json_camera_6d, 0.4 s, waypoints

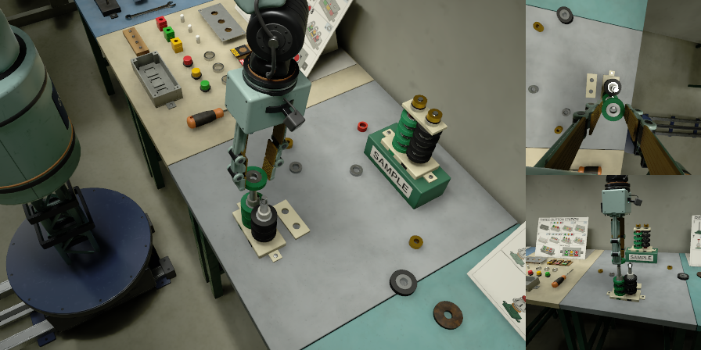R -16 -6 969, -12 64 76, -87 31 -39, 55. Camera 970, 0 -59 -81
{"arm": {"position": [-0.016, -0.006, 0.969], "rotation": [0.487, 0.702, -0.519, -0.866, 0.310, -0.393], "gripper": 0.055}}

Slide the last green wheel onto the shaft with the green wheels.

{"arm": {"position": [-0.016, 0.006, 0.983], "rotation": [0.488, 0.701, -0.520, -0.866, 0.311, -0.392], "gripper": 0.046}}
